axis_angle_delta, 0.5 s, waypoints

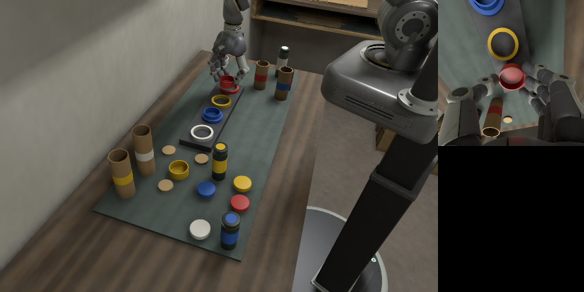R 555 34 109, 1 0 -100, 100 6 1, 52, tips 0 -37 175, 30 30 177, 0 39 178, -30 30 177. Base. Camera -108 875 720, 47 -58 -67, -75 -67 5

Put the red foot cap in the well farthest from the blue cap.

position: 1.3 -3.0 -2.1; rotation: 0.03 -0.05 -1.00 7.2; gripper: 3.7; thumb: 0.0 0.6 -0.1; index: 0.0 0.0 0.0; middle: 0.0 -1.0 -0.2; ring: 0.0 0.0 0.0
base: 0.0 0.0 0.0
